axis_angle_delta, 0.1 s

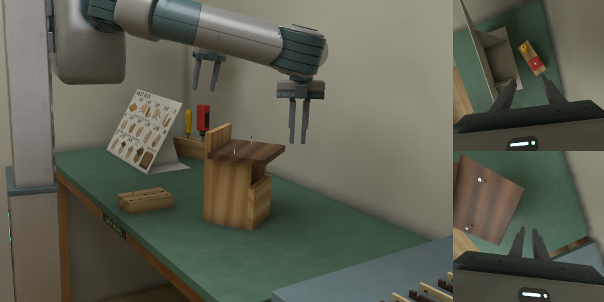R 586 -215 263, 0 0 -100, 89 -46 0, 20. L 586 556 307, -11 18 -98, 99 6 -10, 66. Base. Camera -179 -1509 599, 38 89 -25, 92 -38 3

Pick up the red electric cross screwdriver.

right position: 0.0 0.0 0.0; rotation: 0.76 0.64 0.04 0.1
left position: 1.1 3.8 -2.4; rotation: 0.22 -0.17 0.96 18.2; gripper: 6.8
base: 0.0 0.0 0.0
